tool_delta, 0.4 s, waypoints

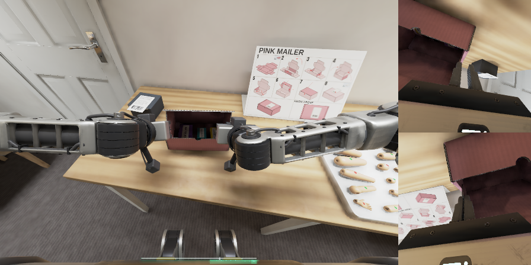R 105 329 321, 0 53 85, -100 -3 2, 2. L -125 322 299, 7 68 73, -99 11 -1, 15. Base. Head 0 49. Camera 1246, 0 75 66, 100 0 0

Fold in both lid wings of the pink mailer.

R501500501500501500498 L485533489533535474500 B500500500 E501500
